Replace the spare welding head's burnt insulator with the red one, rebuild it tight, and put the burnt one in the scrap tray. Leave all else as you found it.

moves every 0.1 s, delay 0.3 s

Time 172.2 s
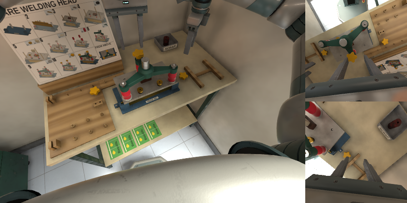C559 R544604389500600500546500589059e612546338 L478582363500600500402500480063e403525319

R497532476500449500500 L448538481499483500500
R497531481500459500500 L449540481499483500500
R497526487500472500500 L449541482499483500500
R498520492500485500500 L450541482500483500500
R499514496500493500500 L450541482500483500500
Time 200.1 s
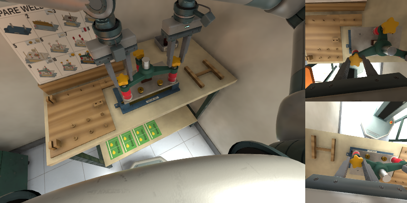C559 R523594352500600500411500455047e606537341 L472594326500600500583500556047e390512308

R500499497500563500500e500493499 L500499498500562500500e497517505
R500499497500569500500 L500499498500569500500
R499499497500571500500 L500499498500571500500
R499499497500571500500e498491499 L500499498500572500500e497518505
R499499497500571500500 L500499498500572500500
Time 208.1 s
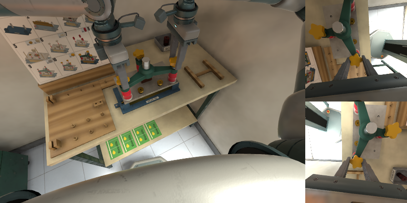C559 R523595352500600500475500597047e607531340 L471595326500600500539500408047e388525311

R499499499500571500500 L500500499500571500500
R499499499500571500500e497490499 L501500499500571500500
R499499499500571500500 L501500499500572500500
R499499499500571500500 L501500499500572500500
R499499499500571500500 L501500499500572500500e502513503
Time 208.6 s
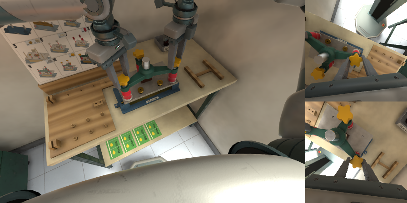C559 R522595352500600500564500577047e606527339 L471595326500600500448500415047e387531312

R500499499500571500500 L501500498500571500500
R500499499500571500500e497489498 L501500498500571500500
R500499499500571500500 L501500498500572500500
R500499499500571500500 L501500498500572500500
R500499499500571500500 L501500498500572500500e504512503
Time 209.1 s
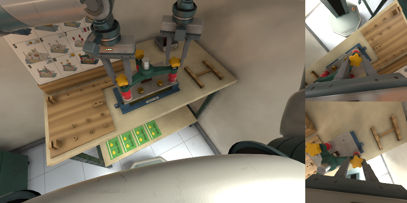C559 R522595352500600500596500473047e606523338 L471595327500600500401500513047e388537313

R500499499500568500500 L501500498500568500500
R500499499500548500500 L500500498500548500500
R500499498500526500500 L500500498500526500500
hold
hold
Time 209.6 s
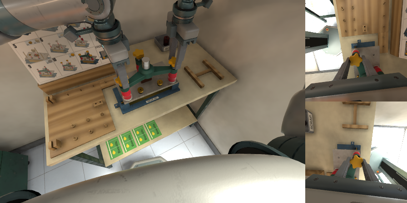C559 R522595352500600500528500404047e605519337 L471595327500600500459500591047e389542315

hold
hold
R499499498500500500516 L499500498500500500516
hold
hold
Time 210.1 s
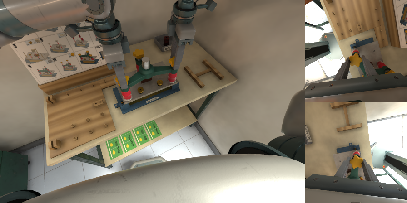C559 R523595352500600500514500401047e605518336 L471595327500600500473500596047e389543315

hold
R500499500500487500500e498500501 L500499499500487500500
R500499500500465500500 L500499499500465500500
R500499499500445500500 L500499499500445500500
R500499498500433500500 L500499499500434500500
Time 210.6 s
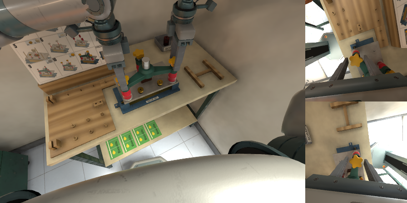C559 R522595352500600500514500401063e605518337 L471595327500600500472500596063e389543315

R500499498500430500500e500511503 L500499499500430500500e499488499
R500499499500429500500 L500499499500429500500
R499499499500429500500 L499499499500429501500
R500499499500429500500e500511503 L500499499501429500500
R500499498500429500500 L500499498500429500500
